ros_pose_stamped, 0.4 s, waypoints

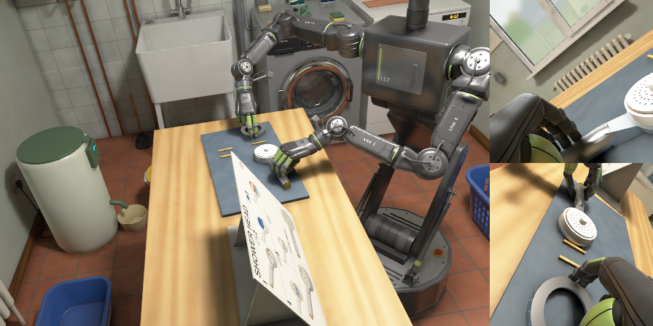R 361 -435 892, 0 2 -100, 69 72 1, 88, tips 15 -4 124, 24 99 125, 6 99 125, -10 41 61, -21 40 55. L 507 -171 897, 43 -24 -87, -76 42 -49, 19, tips 15 -29 124, 22 -62 126, 4 -63 125, -13 -61 122, -27 -58 110. Base. Camera 1352 601 1766, -54 -60 -58, -69 72 -10
right_pose: {position: {x: 0.3614, y: -0.4346, z: 0.8915}, orientation: {x: -0.371, y: -0.928, z: -0.008, w: 0.003}}
right_gripper: {position: 0.0882}
right_thumb: {thumb_x: 0.0149, thumb_y: -0.0042, thumb_z: 0.1243}
right_index: {index_x: 0.0241, index_y: 0.0988, index_z: 0.1250}
right_middle: {middle_x: 0.0059, middle_y: 0.0992, middle_z: 0.1251}
right_ring: {ring_x: -0.0096, ring_y: 0.0406, ring_z: 0.0615}
right_little: {little_x: -0.0210, little_y: 0.0403, little_z: 0.0554}
left_pose: {position: {x: 0.5073, y: -0.1709, z: 0.8967}, orientation: {x: -0.491, y: 0.833, z: -0.221, w: 0.127}}
left_gripper: {position: 0.0187}
left_thumb: {thumb_x: 0.0152, thumb_y: -0.0288, thumb_z: 0.1238}
left_index: {index_x: 0.0216, index_y: -0.0624, index_z: 0.1256}
left_middle: {middle_x: 0.0039, middle_y: -0.0626, middle_z: 0.1251}
left_ring: {ring_x: -0.0126, ring_y: -0.0614, ring_z: 0.1219}
left_little: {little_x: -0.0273, little_y: -0.0585, little_z: 0.1096}
base: {forward: 0.0000, left: 0.0000, turn_left: 0.000}

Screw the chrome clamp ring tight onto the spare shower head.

right_pose: {position: {x: 0.3677, y: -0.4250, z: 0.9267}, orientation: {x: -0.350, y: -0.937, z: -0.008, w: 0.004}}
right_gripper: {position: 0.0734}
right_thumb: {thumb_x: 0.0157, thumb_y: 0.0093, thumb_z: 0.1259}
right_index: {index_x: 0.0232, index_y: 0.0906, index_z: 0.1262}
right_middle: {middle_x: 0.0059, middle_y: 0.0940, middle_z: 0.1251}
right_ring: {ring_x: -0.0095, ring_y: 0.0405, ring_z: 0.0578}
right_little: {little_x: -0.0212, little_y: 0.0412, little_z: 0.0527}
left_pose: {position: {x: 0.5071, y: -0.1708, z: 0.8942}, orientation: {x: -0.491, y: 0.834, z: -0.219, w: 0.125}}
left_gripper: {position: 0.0038}
left_thumb: {thumb_x: 0.0170, thumb_y: -0.0538, thumb_z: 0.1148}
left_index: {index_x: 0.0204, index_y: -0.0454, index_z: 0.1195}
left_middle: {middle_x: 0.0044, middle_y: -0.0519, middle_z: 0.1203}
left_ring: {ring_x: -0.0124, ring_y: -0.0587, ring_z: 0.1212}
left_little: {little_x: -0.0272, little_y: -0.0584, little_z: 0.1096}
